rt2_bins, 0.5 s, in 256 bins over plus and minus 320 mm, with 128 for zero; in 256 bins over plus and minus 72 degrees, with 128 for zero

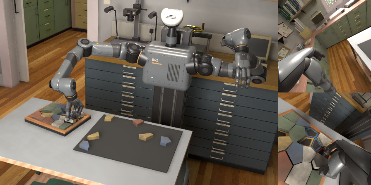R 494 -423 52, 30 -7 -95, -92 22 -31, 22, tips 16 19 123, 26 70 125, 6 45 64, -14 43 56. L 371 401 384, 0 0 -100, -96 -29 0, 96, tips 17 13 122, 29 -106 123, 6 -107 125, -18 -107 121. Base. Camera 1947 373 990, -87 -25 -42, -30 95 6

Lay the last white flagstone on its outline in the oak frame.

0 129 128 124 128 128 128 235 128 128 128 128 128 128 128 128 128 128 128 128 128 128 128 128 128 128 0 128 128 128 128 128 128 128 128 128 128 128 128 128 128 128
